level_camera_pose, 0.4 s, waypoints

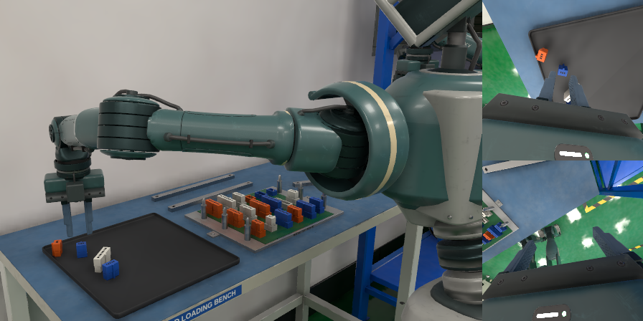R 476 212 1255, 0 100 0, 90 0 43, 110. L -332 414 875, 0 100 1, 94 0 34, 27. Base. Camera 483, 0 29 96, 100 -1 0
R619553564500600500590500543110 L417604469500600501594500534027 B500500500

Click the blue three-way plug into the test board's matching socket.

L417611469500600501594500534027
